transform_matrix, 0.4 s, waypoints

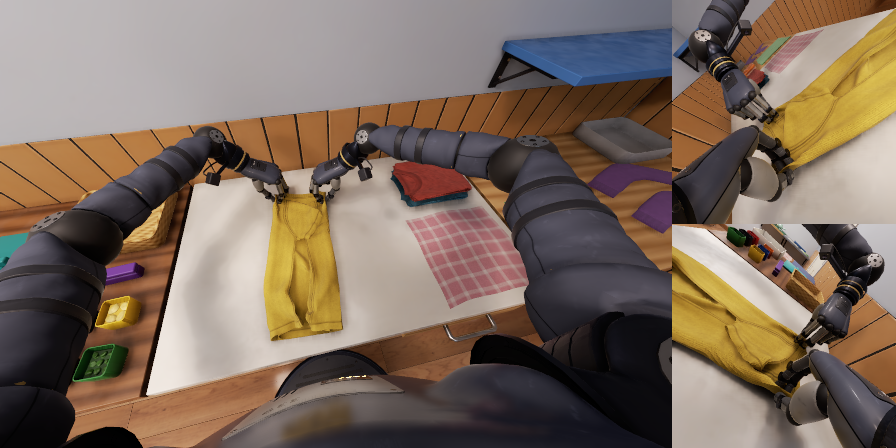R 596 -78 827, 1 4 -100, 13 99 4, 1, tips 16 43 122, 24 59 125, 6 59 124, -10 43 56, -22 42 51. L 623 74 830, 2 -5 -100, 14 99 -5, 1, tips 16 -42 122, 24 -58 125, 7 -58 124, -10 -43 56, -22 -41 51. Base. Head -11 53. Camera 123 -14 1334, 59 -12 -80, -20 -98 0
right matrix: -0.991 0.134 0.014 0.596 0.134 0.990 0.042 -0.078 -0.008 0.044 -0.999 0.827; gripper: 0.001; thumb: 0.016 0.043 0.122; index: 0.024 0.059 0.125; middle: 0.006 0.059 0.124; ring: -0.010 0.043 0.056; little: -0.022 0.042 0.051
left matrix: -0.990 0.142 0.015 0.623 0.141 0.989 -0.051 0.074 -0.023 -0.048 -0.999 0.830; gripper: 0.001; thumb: 0.016 -0.042 0.122; index: 0.024 -0.058 0.125; middle: 0.007 -0.058 0.124; ring: -0.010 -0.043 0.056; little: -0.022 -0.041 0.051
base: 0.000 0.000 0.000
head: -0.199 0.931

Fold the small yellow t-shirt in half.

right matrix: -0.978 0.127 0.167 0.587 0.130 0.991 0.010 -0.077 -0.164 0.032 -0.986 0.845; gripper: 0.000; thumb: 0.017 0.056 0.116; index: 0.022 0.049 0.122; middle: 0.006 0.050 0.121; little: -0.021 0.042 0.051
left matrix: -0.975 0.148 0.166 0.613 0.138 0.988 -0.070 0.074 -0.174 -0.046 -0.984 0.848; gripper: 0.000; thumb: 0.017 -0.057 0.116; index: 0.022 -0.049 0.122; middle: 0.005 -0.049 0.121; ring: -0.010 -0.044 0.055; little: -0.021 -0.041 0.051
